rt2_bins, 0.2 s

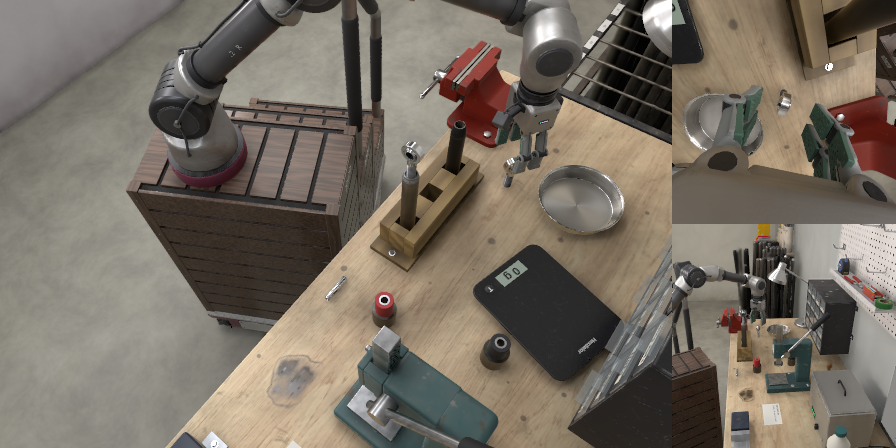R 283 595 116, 1 0 -100, -89 -45 -1, 64. Camera 1003 432 950, -51 -15 -84, -18 98 -7

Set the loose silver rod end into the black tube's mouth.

0 129 128 114 128 128 125 164
